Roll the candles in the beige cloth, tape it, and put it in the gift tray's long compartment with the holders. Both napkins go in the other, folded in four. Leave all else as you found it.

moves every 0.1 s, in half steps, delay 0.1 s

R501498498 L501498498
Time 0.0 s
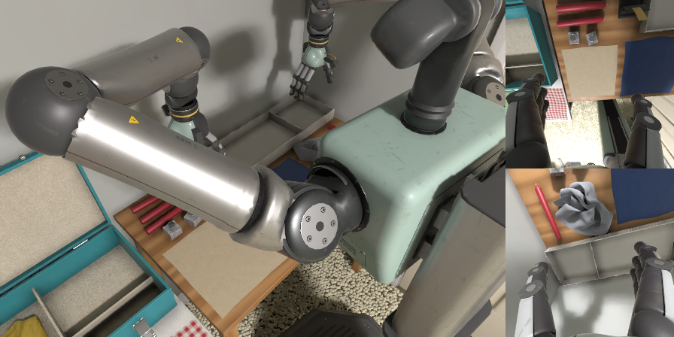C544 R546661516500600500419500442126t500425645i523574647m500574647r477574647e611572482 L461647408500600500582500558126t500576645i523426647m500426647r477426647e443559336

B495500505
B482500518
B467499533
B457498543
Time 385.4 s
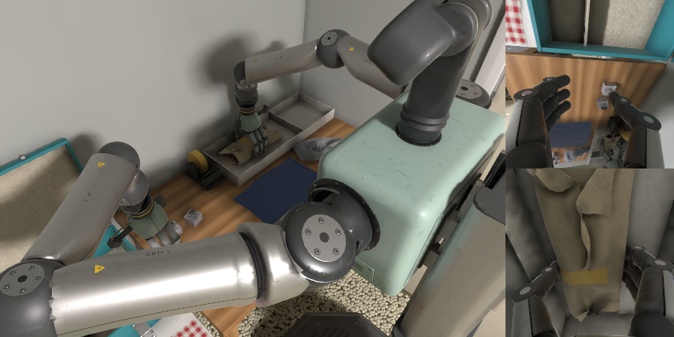C544 R490716508500600500571500429085t500448645i523550646m500550647r477551647e552612479 L435685385500598519428487568059t500539645i523462647m500462647r477463647e435599298

Rt500502501i500502501m500501501r500501501
R503498500t500494500i500506500m500506500r500506500
Rt500493500i500506500m500506500
Rt500493499r500505499
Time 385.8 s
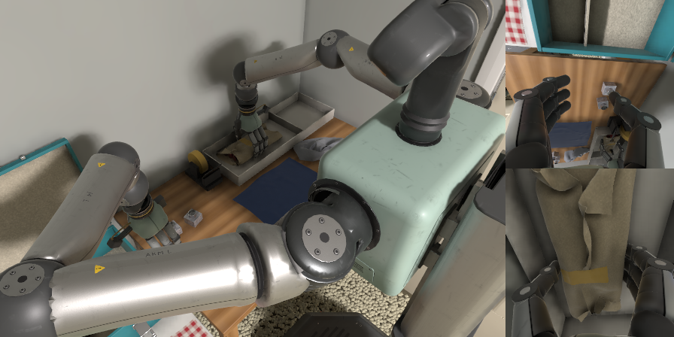C544 R490716508500600500571500429090t500446645i523553647m500554647r477554647e552612479 L435685385500598519428487568059t500539645i523462647m500462647r477463647e435598298

Rt500497500m500502500r500502500
Rt500499500
hold
Rr500499500
R504498499
R506498497
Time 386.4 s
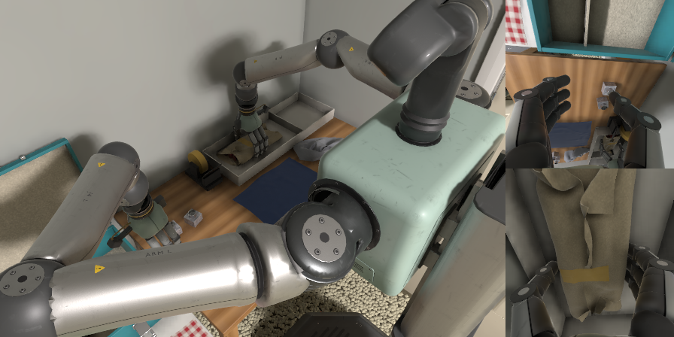C544 R490716508500600500571500429098t500442645i523557647m500557647r477557647e552612479 L435685385500598519428487568059t500539645i523462647m500462647r477463647e435598299

hold
R504498496
hold
hold
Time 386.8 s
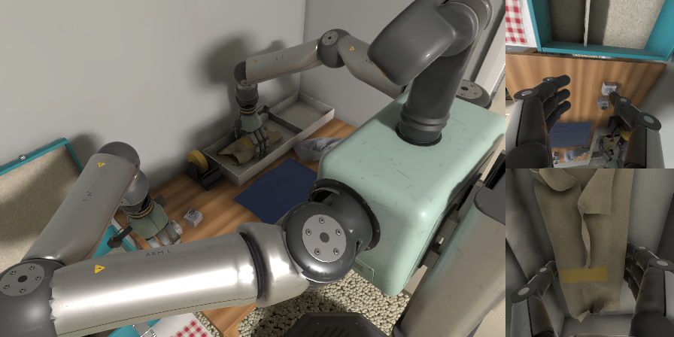C544 R490716508500600500571500429098t500442645i523557647m500557647r477556647e553612479 L435685385500598519428487568059t500539645i523462647m500462647r477463647e435598299

R504496499
R504496499501500501500
R504496499503500503500
R506494497507500507500
R506490497512500510500
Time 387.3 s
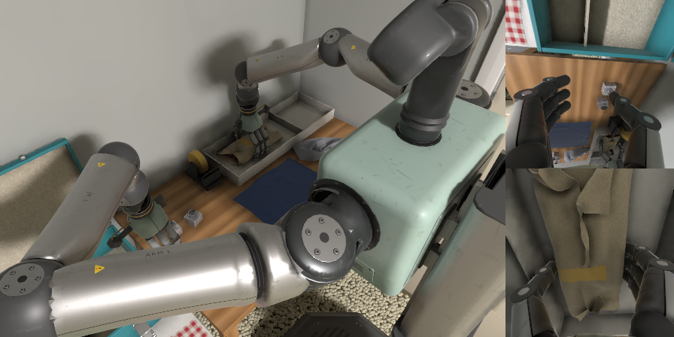C544 R490716508499600501571501429098t500442645i523557647m500557647r477556647e554611480 L435685385500598519428487568059t500539645i523462647m500462647r477463647e435598299

R507486496515500513500
R506486495515500516500
R506486497516500518500
R503486497516500515500t500501500
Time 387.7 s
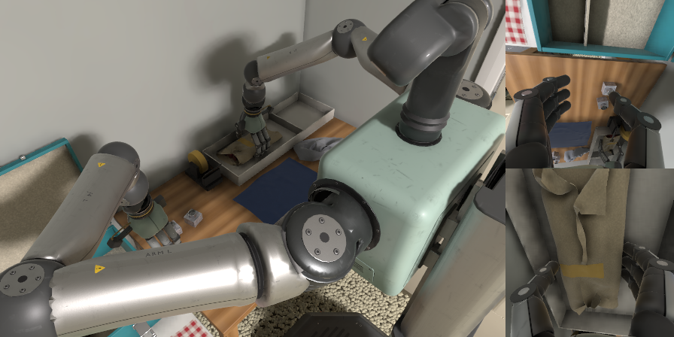C544 R491714507490599511570515430098t500442645i523557647m500557647r477556647e564608485 L435685385500598519428487568059t500539645i523462647m500462647r477463647e435599298

R504490496515500513500t500505500i500498500m500498500r500498500
R506492495512500513500t500502500
R506494497512500513500i500499500m500499500r500499500
R506494497512500513500t500506500i500497500m500497500r500497500
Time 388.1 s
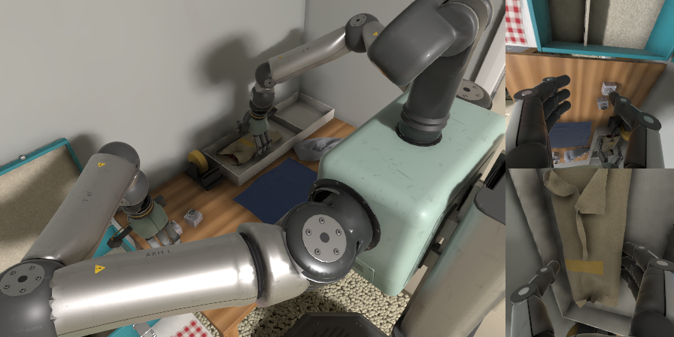C544 R491711507479595522567530433094t500444645i523556647m500556647r477555647e572606489 L435685385500598519428487568059t500539645i523462647m500462647r477463647e435599299

R504494496511500512500t500501500i500498500m500498500
R503494497508500509500t500503500i500495500m500495500r500495500
Rt500501500i500500499m500500499r500499500
R503498500501500501500t500503500i500498500m500498500r500497500
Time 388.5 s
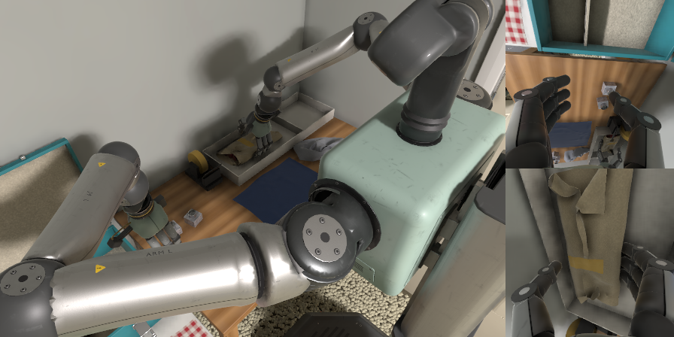C544 R492710506471591529564541435090t500446645i523553647m500553647r477552647e577606490 L435685385500598519428487568059t500539645i523462647m500462647r477463647e435598299

R500500503501500501500t500498500r500499500
R498500504t500501500i500496500m500495500r500496500
R498500504t500499500i500499500m500499500r500499500
R496500504t500505500i500497500m500497500r500496500
